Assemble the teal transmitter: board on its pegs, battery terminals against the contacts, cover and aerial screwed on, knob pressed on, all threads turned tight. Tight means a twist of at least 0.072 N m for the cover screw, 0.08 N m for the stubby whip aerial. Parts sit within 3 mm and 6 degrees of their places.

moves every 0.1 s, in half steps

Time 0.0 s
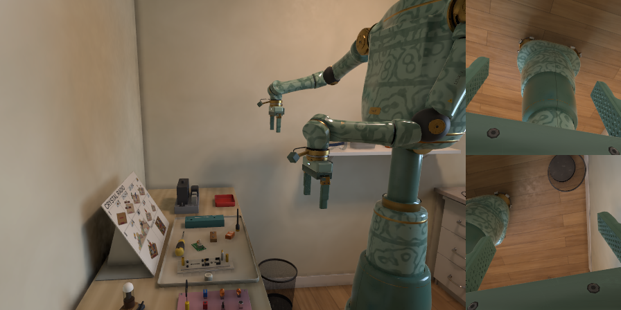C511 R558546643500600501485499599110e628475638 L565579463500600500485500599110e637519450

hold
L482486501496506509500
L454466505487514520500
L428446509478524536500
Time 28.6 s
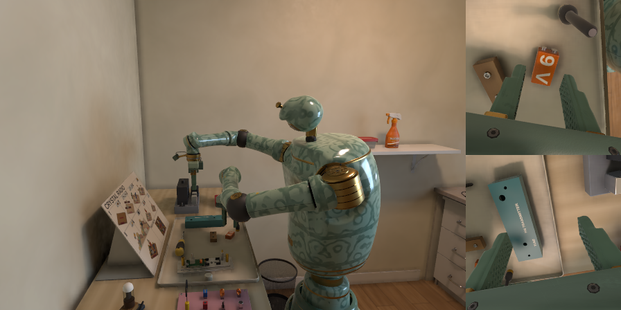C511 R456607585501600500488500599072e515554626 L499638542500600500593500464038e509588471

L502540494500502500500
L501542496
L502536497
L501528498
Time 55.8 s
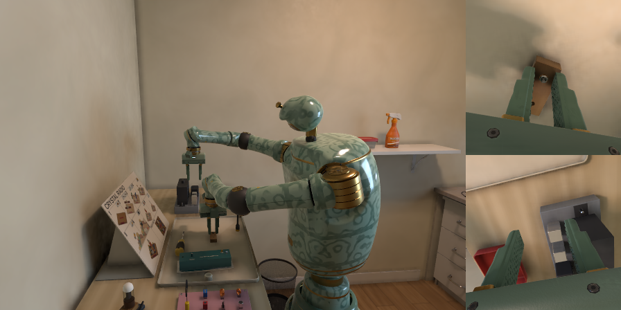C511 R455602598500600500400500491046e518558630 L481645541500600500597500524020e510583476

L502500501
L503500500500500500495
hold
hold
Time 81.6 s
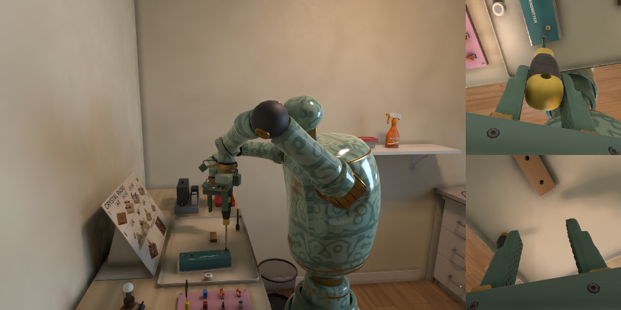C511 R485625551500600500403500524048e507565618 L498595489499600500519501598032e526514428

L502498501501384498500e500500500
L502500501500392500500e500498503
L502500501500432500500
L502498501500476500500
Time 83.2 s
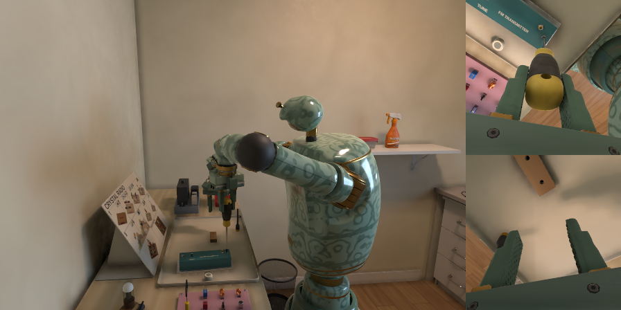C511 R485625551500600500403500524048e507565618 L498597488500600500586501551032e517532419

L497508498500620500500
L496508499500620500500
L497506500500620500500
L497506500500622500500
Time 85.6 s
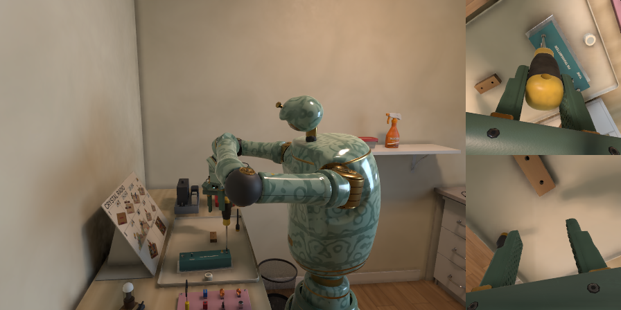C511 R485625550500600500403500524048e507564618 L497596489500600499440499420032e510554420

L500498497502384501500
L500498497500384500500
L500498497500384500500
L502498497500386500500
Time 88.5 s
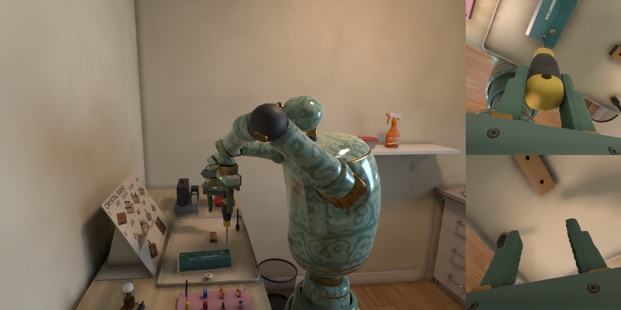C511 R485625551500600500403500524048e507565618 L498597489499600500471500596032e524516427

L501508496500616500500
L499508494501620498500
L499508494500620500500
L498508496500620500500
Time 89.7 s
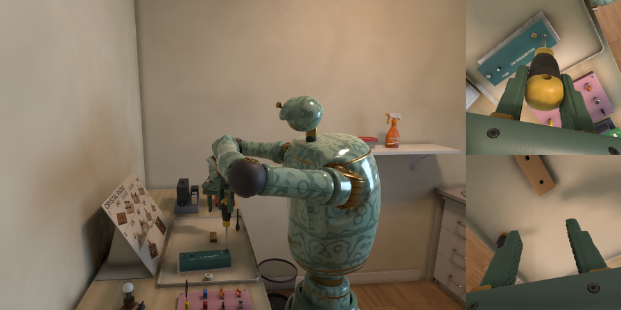C511 R485625551500600500403500524048e507565618 L497597488499600499569500428032e512549418

L499508504501620498500e488564503
L499508504500620500500e488562509
L502508504500620500500e490560510
L502508504501622498500e493554510
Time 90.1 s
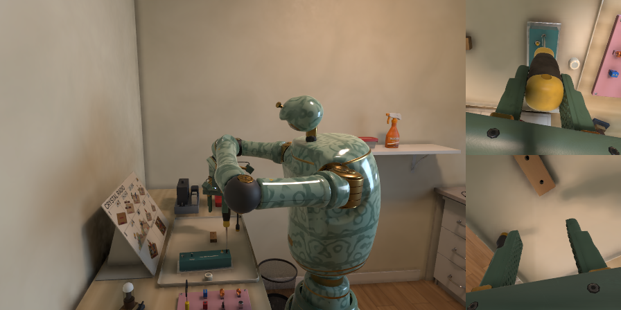C511 R485625551500600500403500524048e507565618 L496597489499600499499499400032e509560420

L502508504501622498500e496532509
L503508502500620500500e499514502
L503508502500620500500e500512500
L504508501500614500500e500512500
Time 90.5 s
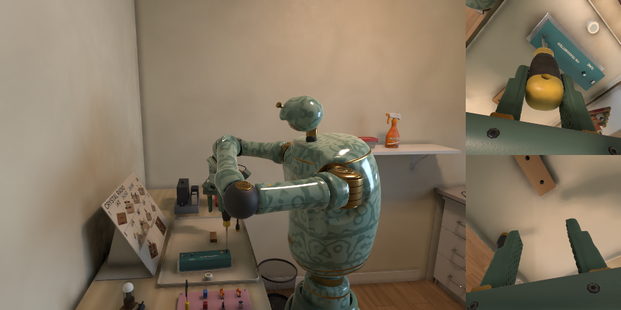C511 R485625551500600500403500524048e507565618 L497597490499600499415499448032e508563422

L503508500500572500500e500508500
L500508500500526500500
hold
hold
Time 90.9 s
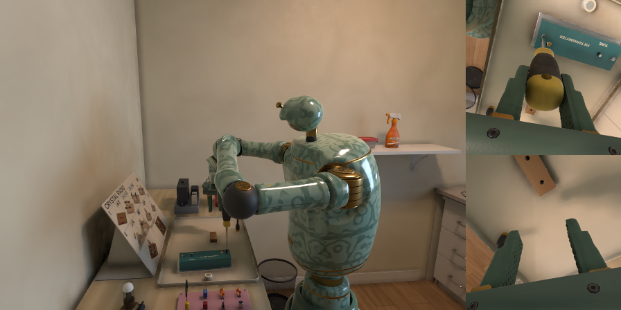C511 R485625550500600500403500524048e507565618 L497597490500600499403499477032e508563422

L500498500500488500500
L498490499500468500500
L498488499502432501500
L500492497502402501500
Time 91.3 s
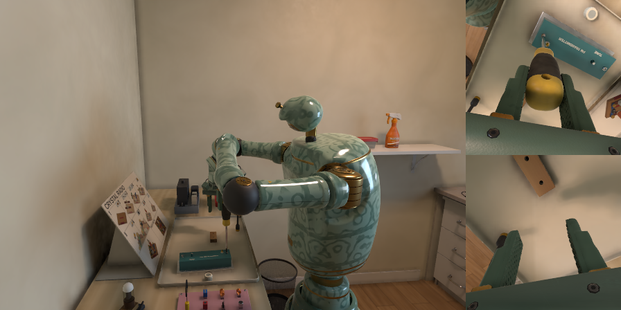C511 R485625550500600500403500524048e507565618 L497596490500600500413500452032e509559421

L500496497500388500500
L500498497500384500500
L498498496500384500500
L501498496500386500500e512460494
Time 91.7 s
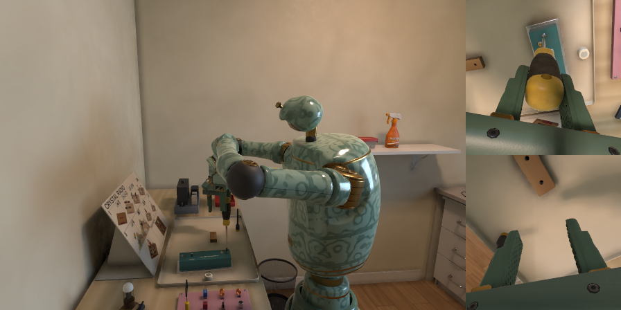C511 R485625551500600500403500524048e507565618 L496596489500600500469500405032e512548419

L501498496500384500500
L502498497500384500500
L504498495499384502500
L504498495499386502500
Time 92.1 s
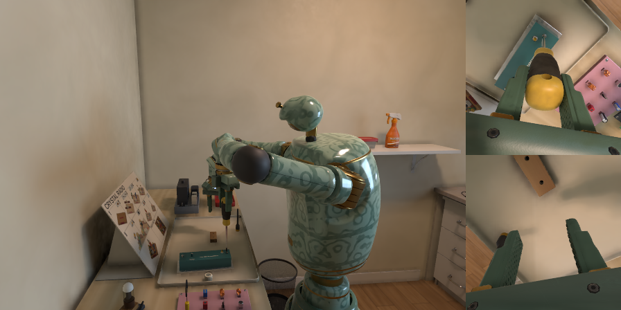C511 R485625550500600500403500524048e507565618 L496596488500600499562500421032e515538418

L504498498502386501500
L506498499502384501500
L506498499500384500500
L506498499500384500500
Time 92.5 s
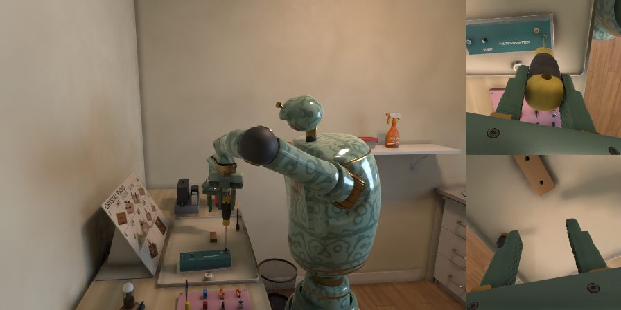C511 R485625550500600500403500524048e507565618 L497596488499600500600501496032e519527420

L504498501500384500500
L506498502500384500500e527446527
L505498504500384500500
L505498504502384501500e521464523
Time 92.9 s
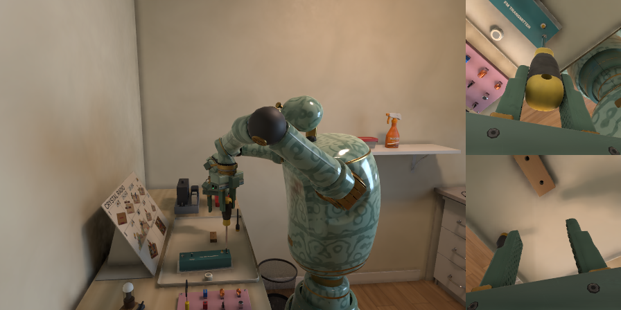C511 R485625550500600500403500524048e507565618 L498596488500600499567501575032e525516426

L503498502502386501500e510484510
L503498502502386501500e504494505
L500498503500384500500e498500503
L499498504500392500500e496502502
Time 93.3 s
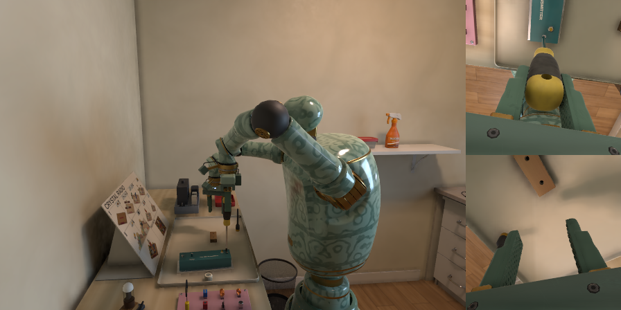C511 R485625550500600500403500524048e507564618 L498596489499600499486500599032e526514428

L500500503500432500500
L502500501500476500500
hold
hold
L502500501
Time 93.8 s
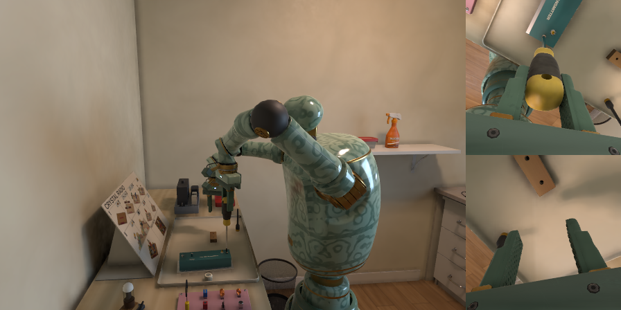C511 R485625550500600500403500524048e507564618 L498596489500600499457500590032e526513429

L503504502
L504510501
L503514500500508500500
L502510497500550500500
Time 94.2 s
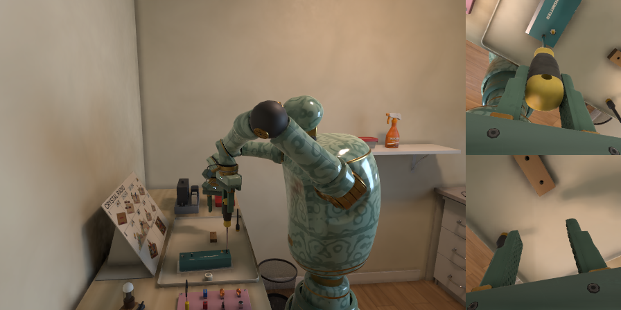C511 R485625551500600500403500524048e507564618 L499597489499600499459500591032e525514429

L501508496500594500500
L499508494501616498500
L498508493501620498500
L496508495501620498500
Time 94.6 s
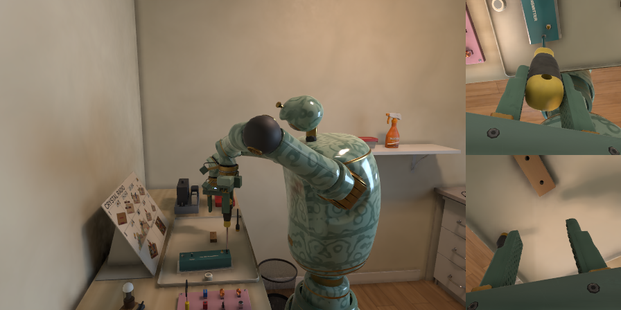C511 R485625550500600500403500524048e507565618 L499597488499600499535501594032e520524422

L498508496500620500500
L497508498500620500500
L495508496501620498500
L494508498501620498500
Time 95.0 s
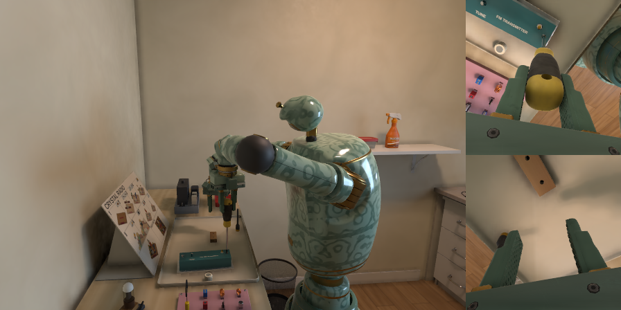C511 R485625551500600500403500524048e507565618 L498597488500600499595501531032e516535419

L496508499500622500500
L496508499500622500500
L494508501500620500500
L496508502503620500500
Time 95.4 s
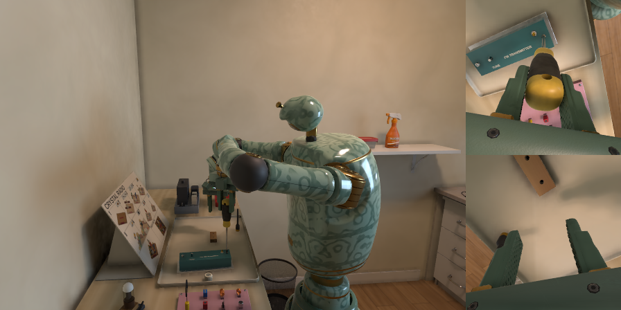C511 R485625551500600500403500524048e507565618 L497597488500600499589500455032e512545418

L498508503503620500500e485568504
L499508504502620501500
L499508504502620501500
L499508504501620498500
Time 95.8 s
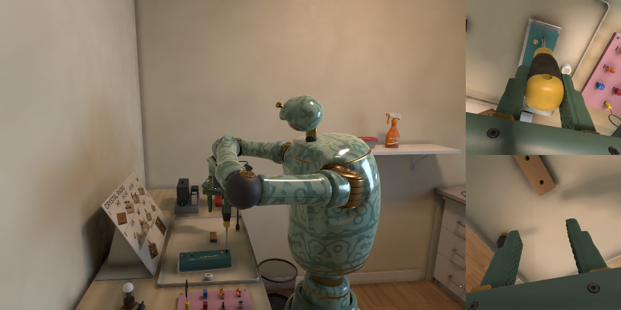C511 R485625551500600500403500524048e507565618 L497597489499600499510499401032e510557420

L499508504501622498500
L502508504503622500500e496544509
L504508505503620500500e498524503
L505508504500620500500e499510502
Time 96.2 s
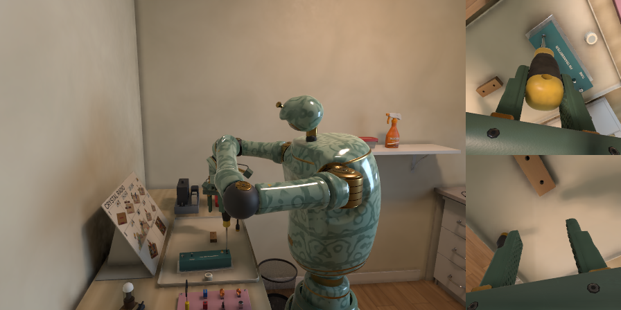C511 R485625550500600500403500524048e507565618 L497597490499600499428499430032e508563422

L503508502500612500500e499514502
L502508501501572498500e500516500
Le500514500
hold
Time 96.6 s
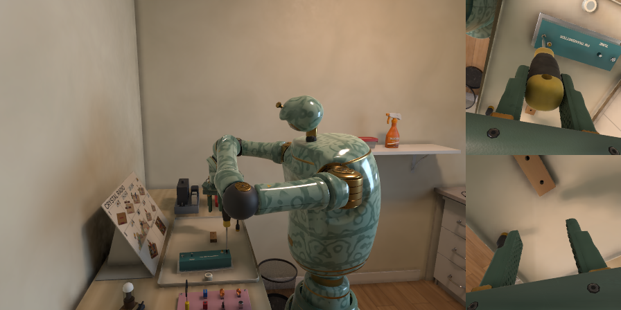C511 R485625550500600500403500524048e507565618 L497597490500600499403499476032e508564422

hold
L500498500502488501500
L500490500502468501500
L498488499502432501500
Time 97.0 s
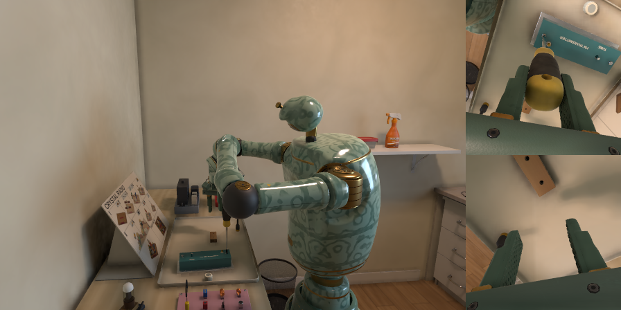C511 R485625550500600500403500524048e507565618 L497597490500600500406499466032e508562422

L498492496500402500500
L498496496500388500500
L498498496500386500500
L498498496500384500500e512456491
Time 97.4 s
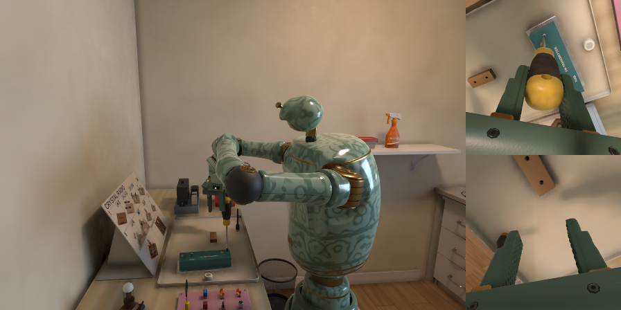C511 R485625550500600500403500524048e507565618 L496596489500600500458499409032e511551419

L501498496502384501500
L501498496500384500500
L504498495500384500500
L504498495500384500500
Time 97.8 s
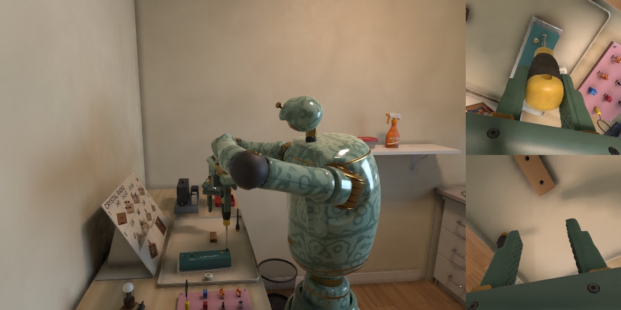C511 R485625550500600500403500524048e507565618 L496596488500600500543500410032e514541418

L504498495499384502500
L504498498500386500500
L506498499500386500500
L506498499500384500500
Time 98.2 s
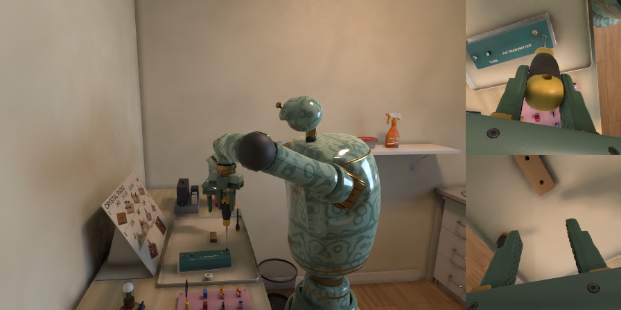C511 R485625550500600500403500524048e507565618 L497596488500600500597500475032e518530420

L506498499500384500500
L507498500500384500500
L506498502500384500500
L505498504502386501500
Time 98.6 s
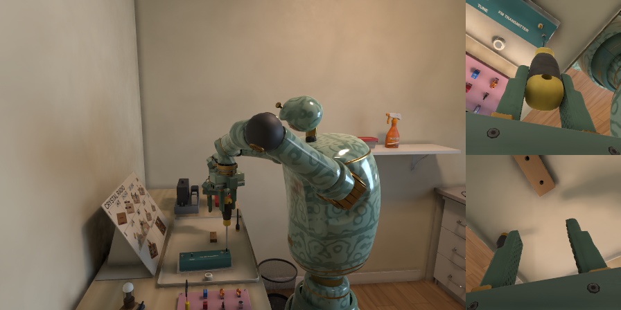C511 R485625550500600500403500524048e507565618 L498596488500600499581501559032e523519424

L505498504502386501500
L503498502500384500500e512476517
L502498504500384500500e501494508
L501500506500384500500e498500503
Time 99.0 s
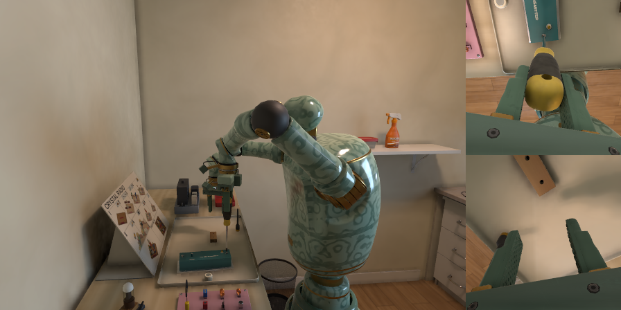C511 R485625551500600500403500524048e507564618 L499596489500600500508500600032e526514428

L501500506500392500500e496504499
L500498503500432500500
Le498504496
hold
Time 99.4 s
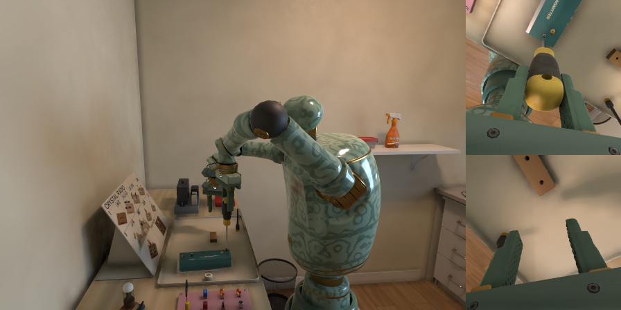C511 R485625551500600500403500524048e507565618 L498596489500600500457500590032e525514428

hold
L503508500
L504516498500508500500
L502512497500548500500
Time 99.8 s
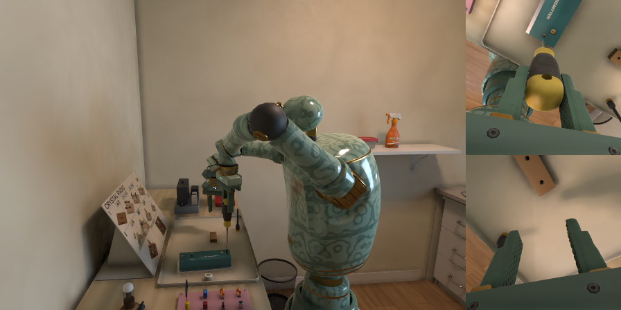C511 R485625551500600500403500524048e507564618 L499597489500600500459500591032e524515428

L504508495500590500500
L502508494500612500500
L499508494501618498500
L496508495500618497500
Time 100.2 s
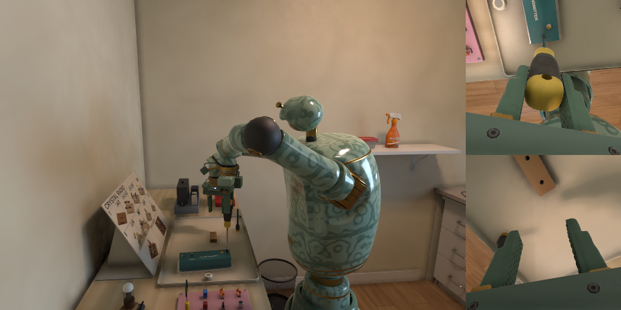C511 R485625550500600500403500524048e507565618 L499597488499600499533501594032e520525422

L496508495501616498500
L496508495500616500500
L497508498500618500500
L496508499500618500500
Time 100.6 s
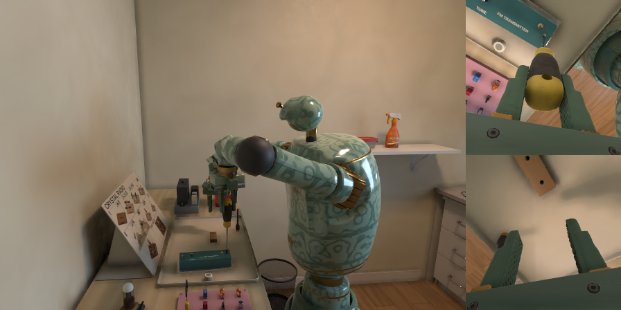C511 R485625550500600500403500524048e507565618 L498597487499600499593501536032e516535418

L494508501500618500500
L494508501500618500500
L494508501500618500500
L496508502500616500500
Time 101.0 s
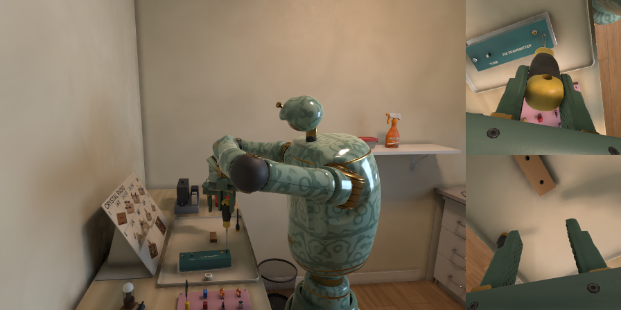C511 R485625551500600500403500524048e507565618 L497598488499600499587500452031e513546417

L498508503500616500500e485562504
L499508504501618498500
L499508504501618498500
L499508504501618498500
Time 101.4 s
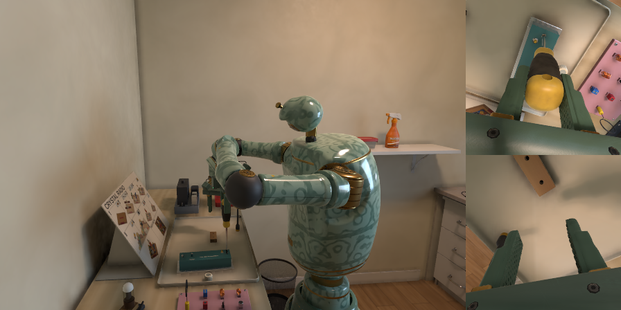C511 R485625551500600500403500524048e507565618 L496598488499600499520499402031e510556419

L501508506501618498500
L504508505501618498500
L504508505502612501500e498528506
L503508502503572500500e501510498
